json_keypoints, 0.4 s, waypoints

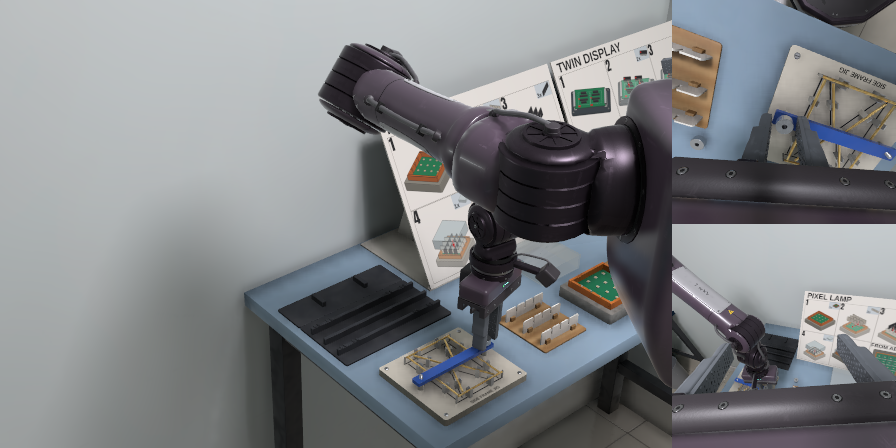R 429 -11 463, 49 79 -37, 85 -53 -2, 110. L 432 191 43, 0 1 -100, -77 64 0, 25. Base. Camera -803 468 991, 86 -3 -51, -4 -100 0
{"right": {"points": [370.3, -106.1, 507.1, 373.8, 23.3, 463.9, 484.0, -45.7, 461.8]}, "left": {"points": [432.1, 190.6, 162.9, 414.6, 205.7, 43.0, 449.6, 176.9, 42.8]}, "base": [0.0, 0.0, 0.000]}

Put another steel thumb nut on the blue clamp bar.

{"right": {"points": [370.3, -106.0, 507.0, 373.8, 23.4, 463.9, 484.0, -45.6, 461.8]}, "left": {"points": [439.0, 190.2, 191.4, 417.3, 202.9, 71.4, 461.6, 177.3, 71.5]}, "base": [0.1, -0.2, 0.000]}
